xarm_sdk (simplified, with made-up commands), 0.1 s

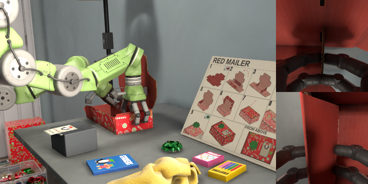R 569 -59 785, 0 0 -100, 4 100 0, 32, tips 18 -23 129, 18 25 130, -18 25 129, -18 -23 128. L 616 151 813, 68 -3 -73, 4 100 0, 0, tips 18 7 130, 18 -6 132, -18 -6 129, -18 4 129. Base. Camera -95 -1250 1169, 49 85 -19, 86 -50 -5
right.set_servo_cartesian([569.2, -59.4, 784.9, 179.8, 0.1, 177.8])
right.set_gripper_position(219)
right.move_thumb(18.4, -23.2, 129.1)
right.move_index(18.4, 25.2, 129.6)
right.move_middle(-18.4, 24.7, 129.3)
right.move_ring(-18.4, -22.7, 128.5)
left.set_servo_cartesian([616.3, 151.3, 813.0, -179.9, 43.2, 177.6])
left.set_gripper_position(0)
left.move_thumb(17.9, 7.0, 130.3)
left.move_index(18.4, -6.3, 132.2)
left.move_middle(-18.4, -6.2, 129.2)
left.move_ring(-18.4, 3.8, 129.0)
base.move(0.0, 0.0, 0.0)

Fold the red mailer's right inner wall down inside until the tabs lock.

right.set_servo_cartesian([570.2, -63.7, 780.6, 179.9, 0.1, 177.7])
right.set_gripper_position(184)
right.move_thumb(18.4, -22.6, 128.7)
right.move_index(18.4, 20.7, 128.6)
right.move_middle(-18.4, 20.4, 128.6)
right.move_ring(-18.4, -20.2, 128.8)
left.set_servo_cartesian([615.0, 152.6, 802.9, -180.2, 42.0, 177.4])
left.move_thumb(18.4, -12.6, 111.9)
left.move_index(19.4, 23.4, 104.7)
left.move_middle(-18.4, 23.6, 105.4)
left.move_ring(-18.4, -23.8, 105.5)
base.move(0.1, 0.0, 0.0)
